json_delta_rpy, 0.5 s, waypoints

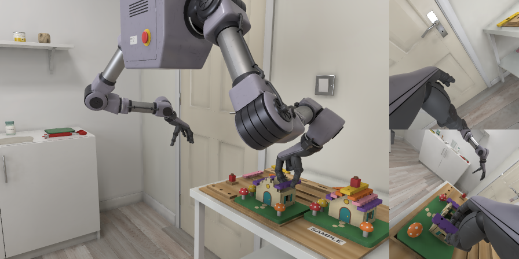R 267 -300 904, 1 -1 -100, -3 100 -1, 17, tips 15 30 124, 22 63 125, 5 62 125, -12 43 56, -28 41 51. L 329 387 892, 0 1 -100, -100 0 0, 96, tips 15 12 123, 26 -105 124, 5 -106 125, -16 -106 122, -40 -102 103. Base. Camera -496 -839 1237, 58 79 -18, 81 -59 1

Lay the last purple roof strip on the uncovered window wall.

{"right": {"position": {"x": 1.3, "y": 0.3, "z": -5.6}, "rotation": {"roll": 1.0, "pitch": -1.1, "yaw": 0.2}, "grip": 0.02, "thumb": {"thumb_x": 0.9, "thumb_y": 8.0, "thumb_z": -2.0}, "index": {"index_x": 0.1, "index_y": -3.5, "index_z": -0.9}, "middle": {"middle_x": 0.0, "middle_y": -3.4, "middle_z": -1.5}, "ring": {"ring_x": 0.2, "ring_y": -0.4, "ring_z": 0.2}, "little": {"little_x": 0.2, "little_y": 0.1, "little_z": 0.0}}, "left": {"position": {"x": -0.1, "y": -0.3, "z": 0.0}}, "base": {"forward": 0.0, "left": -0.1, "turn_left": 0.0}}
